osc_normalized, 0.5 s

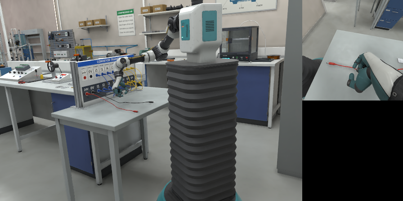R 322 -391 875, -42 30 -85, 89 33 -32, 8, tips 17 30 106, 18 64 108, 6 43 74, -10 40 66, -21 40 59. Base. Camera 832 1214 1256, -39 -89 -25, -91 41 -6

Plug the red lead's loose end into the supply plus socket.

[-0.045, 0.382, -0.166, 0.235, -0.295, 0.238, 0.82, 0.000, 0.000, 0.000, 0.000, 0.000, 0.000, 0.000, 0.000, 0.000, 0.000, 0.000, 0.000, 0.000, 0.000, 0.000, 0.000, 0.000, 0.000]
